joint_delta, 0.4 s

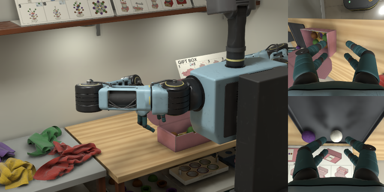R joints 95 54 -116 69 -84 51 103, 618 -411 86, 34 1 -94, -2 100 0, 44, tips 18 -30 131, 19 30 131, -19 30 131, -19 -30 131. L joints 93 60 -101 120 -76 57 144, 408 101 154, 0 -50 -87, 0 87 -50, 46, tips 18 31 131, 19 -31 131, -19 -31 131, -19 30 131. Torso joints 738. Base. Camera -972 952 827, 82 -47 -32, -51 -86 -3

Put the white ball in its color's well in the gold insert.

R421432514391532459458501t500500500i500500500m500500500r500500500 L500500500501500500500501t500500500i500500500m500499500r500500500 B500500500
